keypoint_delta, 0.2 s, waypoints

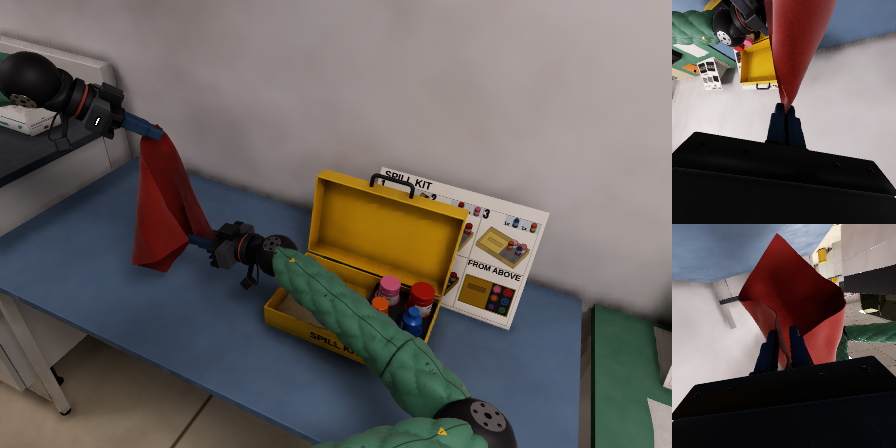R -272 668 796, -90 14 40, -41 0 -91, 16. L -321 418 801, 76 56 33, -40 0 92, 2. Base. Camera 1634, 4 61 79, 100 -6 0

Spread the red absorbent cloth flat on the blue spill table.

R500500500497500493503500508 L500500500502500496498500505
